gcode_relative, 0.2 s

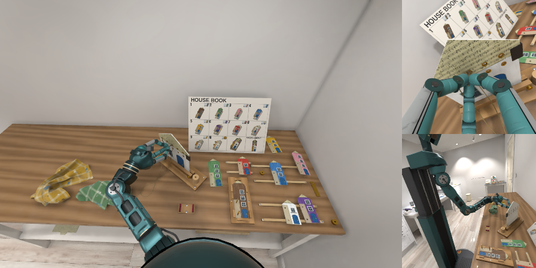R 570 167 181, 73 -60 -34, -54 -20 -82, 0, tips 0 -9 152, 7 4 152, -6 4 152. Base. Camera 111 2 755, 69 2 -72, 2 -100 0

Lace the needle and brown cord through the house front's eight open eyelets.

G91 G1 X-26.6 Y22.0 Z13.5 A0.5 B0.5 C0.0 S0.0
